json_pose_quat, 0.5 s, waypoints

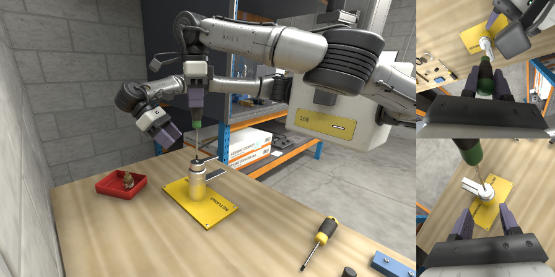R 587 -184 209, -50 50 -71, 71 71 0, 52. L 536 -129 328, -2 0 -100, -40 -91 1, 28. Base. Camera 804 343 426, -52 -78 -36, -84 55 2
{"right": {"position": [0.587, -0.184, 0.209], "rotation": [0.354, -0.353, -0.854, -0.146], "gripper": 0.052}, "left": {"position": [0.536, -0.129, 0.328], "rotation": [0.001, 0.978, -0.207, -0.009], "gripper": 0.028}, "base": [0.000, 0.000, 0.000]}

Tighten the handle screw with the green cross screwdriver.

{"left": {"position": [0.536, -0.126, 0.328], "rotation": [0.007, 0.936, 0.352, -0.006], "gripper": 0.000}}
